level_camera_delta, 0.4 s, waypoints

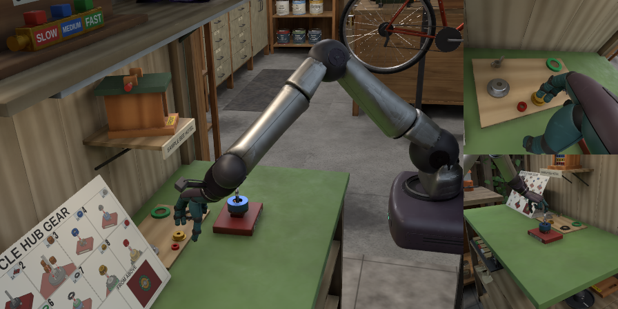R -157 691 1124, -24 97 -6, -50 -7 86, 63, tips 15 7 124, 24 85 125, 6 86 125, -10 40 66, -21 39 59. Base. Camera 770, -3 40 91, 100 7 0

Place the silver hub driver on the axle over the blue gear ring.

R416518492503493493501t500500500i500499500m500499500r500500500l500500500 B500500500
